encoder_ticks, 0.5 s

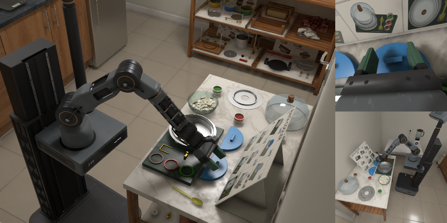R joints -28 44 99 46 -24 149, 633 244 52, 82 11 -57, 12 -99 -1, 64. Torso joints 505. Base. Camera 1043 -747 1222, -43 63 -65, 82 58 2
1729,2554,3172,2574,1779,3745,64,505,0,0,2048

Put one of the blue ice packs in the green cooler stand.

1728,2580,3166,2546,1766,3783,64,505,0,0,2048
